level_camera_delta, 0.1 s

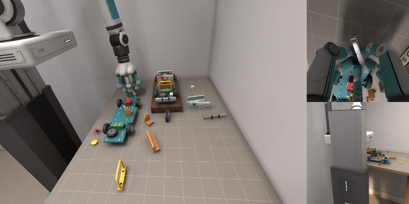R -165 353 688, 3 99 -12, 71 -11 -69, 29, tips 0 -22 147, 22 -7 146, 13 18 146, -14 18 146, -19 -6 145. Base. Camera 406, -6 55 84, 99 11 0

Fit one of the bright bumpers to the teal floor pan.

R501497495502531499485t500503499i496499499m497498499r504496498l500500500 B500500500
